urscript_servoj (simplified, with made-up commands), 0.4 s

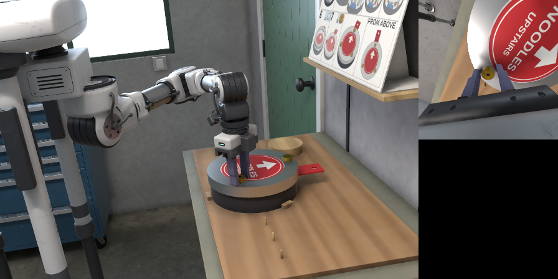R joints -54 91 78 135 -99 -98 145, 569 -79 102, 1 0 -100, 72 69 0, 36. Torso joints 646. Base. Camera 426 -1020 564, 8 93 -35, 99 -12 -10
servoj([-0.9341, 1.5871, 1.3582, 2.3495, -1.7257, -1.7069, 2.5242])
rq_move(173)
set_torso([0.646])
set_base([0.000, 0.000, 0.0000])

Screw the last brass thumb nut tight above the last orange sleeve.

servoj([-0.9364, 1.6186, 1.3721, 2.3488, -1.7372, -1.6779, 2.2105])
rq_move(161)
set_base([0.000, 0.000, -0.0004])
